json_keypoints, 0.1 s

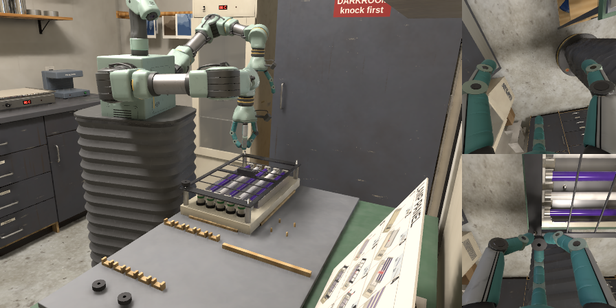R 416 30 986, 0 -1 -100, -71 -70 1, 20, tips 0 -17 146, 15 9 146, -16 9 146. L 394 378 1141, 0 0 -100, 0 -100 0, 142, tips 0 82 147, 71 -41 147, -71 -41 147. Base. Camera 675 -1228 1359, -23 93 -30, 97 24 2
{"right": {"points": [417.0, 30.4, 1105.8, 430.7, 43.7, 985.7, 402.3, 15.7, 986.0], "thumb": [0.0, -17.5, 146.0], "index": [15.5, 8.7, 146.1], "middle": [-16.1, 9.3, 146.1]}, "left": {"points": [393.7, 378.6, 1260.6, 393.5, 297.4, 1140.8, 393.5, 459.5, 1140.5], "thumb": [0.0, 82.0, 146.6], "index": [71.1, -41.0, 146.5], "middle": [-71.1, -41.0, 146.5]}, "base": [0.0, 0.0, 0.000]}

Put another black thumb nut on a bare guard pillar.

{"right": {"points": [418.9, 37.0, 1101.8, 427.9, 45.9, 981.9, 410.0, 28.3, 981.8], "thumb": [0.0, -5.6, 140.6], "index": [-0.5, 1.6, 138.1], "middle": [0.2, -0.2, 136.9]}, "left": {"points": [393.7, 378.0, 1260.7, 393.5, 296.9, 1140.7, 393.5, 459.0, 1140.6]}, "base": [0.0, 0.2, 0.000]}
